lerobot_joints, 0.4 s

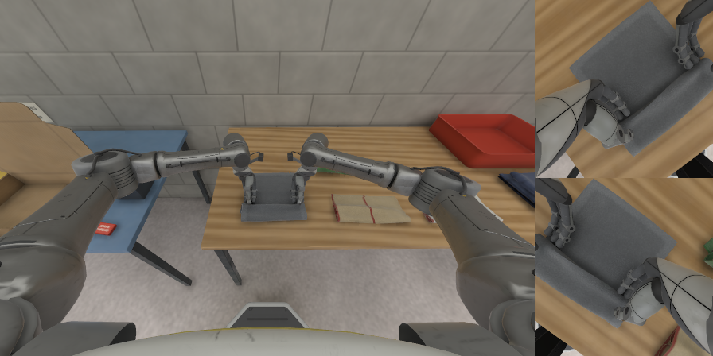R joints 54 42 -63 100 79 -86 62, 541 -121 42, -73 7 -67, 68 12 -73, 26, tips 15 29 134, 25 72 135, 6 72 136, -11 72 132. L joints 62 38 -73 98 83 -79 66, 541 67 41, -73 -6 -68, -68 12 72, 28, tips 15 -29 134, 25 -72 135, 7 -74 136, -11 -72 132. Torso joints 748. Base. Head 0 49. Camera 135 -1 643, 66 0 -75, 0 -100 0
{"right_j1.pos": 54.2, "right_j2.pos": 41.7, "right_j3.pos": -62.9, "right_j4.pos": 100.1, "right_j5.pos": 78.9, "right_j6.pos": -86.3, "right_j7.pos": 61.7, "right_grip.pos": 25, "right_thumb_x.pos": 15.1, "right_thumb_y.pos": 29.5, "right_thumb_z.pos": 134.4, "right_index_x.pos": 24.8, "right_index_y.pos": 71.6, "right_index_z.pos": 135.4, "right_middle_x.pos": 6.3, "right_middle_y.pos": 71.8, "right_middle_z.pos": 135.8, "right_ring_x.pos": -11.3, "right_ring_y.pos": 71.7, "right_ring_z.pos": 131.6, "left_j1.pos": 62.3, "left_j2.pos": 38.0, "left_j3.pos": -73.1, "left_j4.pos": 97.9, "left_j5.pos": 82.6, "left_j6.pos": -79.3, "left_j7.pos": 66.5, "left_grip.pos": 27, "left_thumb_x.pos": 15.1, "left_thumb_y.pos": -29.2, "left_thumb_z.pos": 134.1, "left_index_x.pos": 24.6, "left_index_y.pos": -71.9, "left_index_z.pos": 135.4, "left_middle_x.pos": 6.6, "left_middle_y.pos": -74.0, "left_middle_z.pos": 135.6, "left_ring_x.pos": -11.5, "left_ring_y.pos": -71.8, "left_ring_z.pos": 131.6, "t1.pos": 747.5, "forward.pos": 0.0, "left.pos": 0.0, "turn_left.pos": 0.0, "pan.pos": 0.1, "tilt.pos": 48.6}

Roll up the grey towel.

{"right_j1.pos": 53.2, "right_j2.pos": 45.6, "right_j3.pos": -63.7, "right_j4.pos": 109.2, "right_j5.pos": 69.8, "right_j6.pos": -81.8, "right_j7.pos": 68.1, "right_grip.pos": 26, "right_thumb_x.pos": 14.7, "right_thumb_y.pos": 28.8, "right_thumb_z.pos": 134.5, "right_index_x.pos": 24.9, "right_index_y.pos": 71.8, "right_index_z.pos": 135.4, "right_middle_x.pos": 6.4, "right_middle_y.pos": 72.3, "right_middle_z.pos": 135.7, "right_ring_x.pos": -11.3, "right_ring_y.pos": 71.9, "right_ring_z.pos": 131.6, "left_j1.pos": 61.7, "left_j2.pos": 41.6, "left_j3.pos": -73.7, "left_j4.pos": 106.9, "left_j5.pos": 72.2, "left_j6.pos": -76.3, "left_j7.pos": 74.2, "left_grip.pos": 26, "left_thumb_x.pos": 15.0, "left_thumb_y.pos": -28.7, "left_thumb_z.pos": 134.5, "left_index_x.pos": 24.8, "left_index_y.pos": -71.9, "left_index_z.pos": 135.6, "left_middle_x.pos": 6.5, "left_middle_y.pos": -72.5, "left_middle_z.pos": 135.5, "left_ring_x.pos": -11.5, "left_ring_y.pos": -71.5, "left_ring_z.pos": 131.6, "t1.pos": 747.7, "forward.pos": 0.1, "left.pos": 0.0, "turn_left.pos": 0.0, "pan.pos": 0.0, "tilt.pos": 48.6}
